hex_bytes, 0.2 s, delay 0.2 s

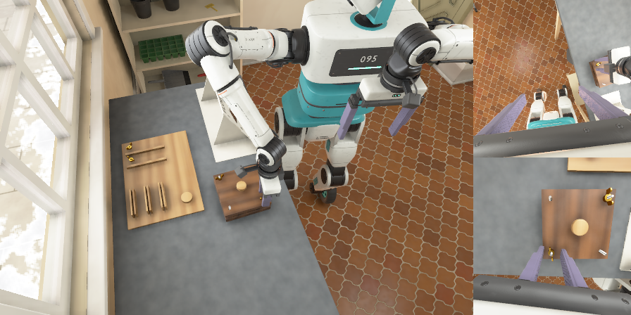R 83 883 445, -1 100 -1, -14 0 99, 40. L 337 604 492, 0 100 0, -100 0 -8, 128. Base. Camera 1769, -1 83 56, 100 1 0

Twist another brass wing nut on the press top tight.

7FE7FF7F67F67FC3C7AFE800800800800800800000800800800
